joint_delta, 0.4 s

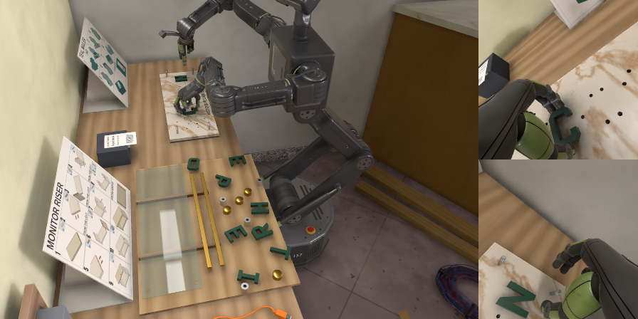R joints 120 59 -123 108 76 -105 133, 437 -402 109, -1 0 -100, 0 -100 0, 50, tips 15 14 124, 24 79 125, 6 79 125, -10 40 66, -22 39 59. L joints 86 5 -94 100 49 -90 98, 457 -85 37, 0 -1 -100, -100 -2 0, 52, tips 15 -12 124, 24 -79 125, 6 -79 125, -10 -43 56, -22 -42 51. Torso joints 338. Base. Camera 562 1364 984, -17 -74 -65, -98 21 1

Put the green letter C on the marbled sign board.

R499499500497500501498499t500500500i500500500m500500500r500500499l500500500 L489499492494494507500485t503470493i498515498m499514497r500500500l501500500
